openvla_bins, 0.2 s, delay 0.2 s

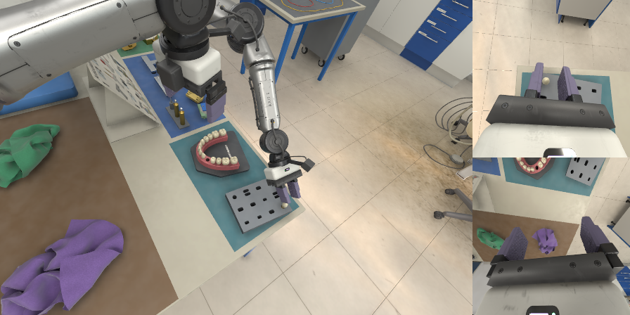R -79 -110 401, -5 51 86, 80 53 -28, 94. L 163 117 649, 31 95 10, -87 32 -37, 28. Base. Camera 676, 13 -56 -82

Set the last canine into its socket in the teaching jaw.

128 128 128 128 128 128 255 128 129 129 128 128 128 77 128 128 128
